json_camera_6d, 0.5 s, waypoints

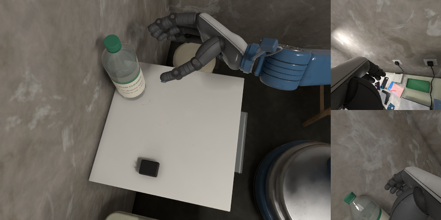R -8 -143 560, -93 28 22, -21 -93 31, 114, tips 21 -1 177, 30 134 178, 5 134 178, -18 135 172, -40 141 149. L 17 450 178, 5 32 95, 83 -54 13, 136, tips 21 15 175, 30 -148 177, 6 -149 178, -18 -150 173, -40 -147 146. Camera 1531, -5 -32 -95
{"right": {"position": [-0.008, -0.143, 0.560], "rotation": [-0.296, -0.240, -0.925, -0.209, -0.928, 0.308], "gripper": 0.114, "thumb": [0.021, -0.001, 0.177], "index": [0.030, 0.134, 0.178], "middle": [0.005, 0.134, 0.178], "ring": [-0.018, 0.135, 0.172], "little": [-0.040, 0.141, 0.149]}, "left": {"position": [0.017, 0.450, 0.178], "rotation": [-0.552, -0.780, 0.296, 0.832, -0.538, 0.134], "gripper": 0.136, "thumb": [0.021, 0.015, 0.175], "index": [0.030, -0.148, 0.177], "middle": [0.006, -0.149, 0.178], "ring": [-0.018, -0.150, 0.173], "little": [-0.040, -0.147, 0.146]}}

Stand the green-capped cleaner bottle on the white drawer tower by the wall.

{"right": {"position": [0.019, -0.155, 0.540], "rotation": [-0.296, -0.239, -0.925, -0.214, -0.927, 0.308], "gripper": 0.125, "thumb": [0.021, -0.007, 0.177], "index": [0.030, 0.140, 0.178], "middle": [0.005, 0.140, 0.178], "ring": [-0.018, 0.141, 0.172], "little": [-0.040, 0.144, 0.148]}, "left": {"position": [0.016, 0.450, 0.178], "rotation": [-0.551, -0.780, 0.295, 0.833, -0.537, 0.136], "gripper": 0.136, "thumb": [0.021, 0.015, 0.175], "index": [0.030, -0.148, 0.177], "middle": [0.006, -0.149, 0.178], "ring": [-0.018, -0.150, 0.173], "little": [-0.040, -0.147, 0.146]}}
